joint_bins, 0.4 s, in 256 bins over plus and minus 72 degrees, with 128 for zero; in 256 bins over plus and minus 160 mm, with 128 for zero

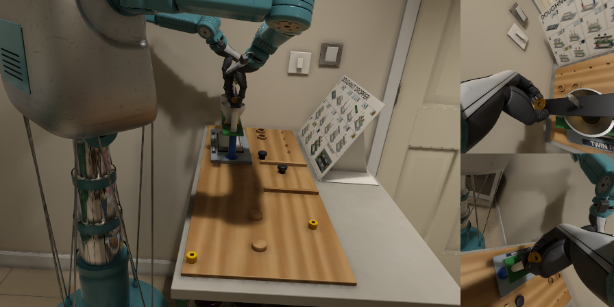R joints 91 60 -110 110 110 -42 -47, 387 -196 226, 0 -1 -100, 13 99 -1, 21, tips 15 28 124, 21 63 125, 4 65 125. L joints 77 8 -90 73 43 -67 66, 563 -17 227, 0 1 -100, -99 16 0, 21, tips 15 -27 124, 21 -64 125, 4 -62 125. Torso joints 489. Base. Camera -442 -932 532, 68 61 -41, 69 -72 7

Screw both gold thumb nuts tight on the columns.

131 135 122 151 52 136 239 17 128 128 128 128 128 128 128 128 128 128 135 133 118 175 156 35 17 128 128 128 128 127 129 128 128 128 126 128 128 128
